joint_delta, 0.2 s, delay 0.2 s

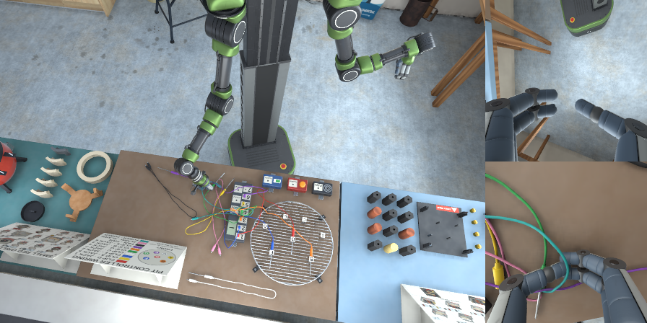R joints 43 8 69 40 -86 74, 418 -440 856, 0 0 -100, -55 -83 0, 0, tips 0 -2 127, 12 1 130, -12 0 130. L joints 86 15 100 -26 -111 -117, 99 663 1090, 24 -18 -96, -91 30 -28, 23, tips 0 21 129, 12 -20 131, -12 -19 131. Torso joints 823. Base. Camera 988 -344 2389, -40 8 -91, 20 98 0

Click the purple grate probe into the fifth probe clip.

R501492531499481515500t500510493i500491494m500490493 L500500499499500500500t500501501i500499500m500499500 B500500500
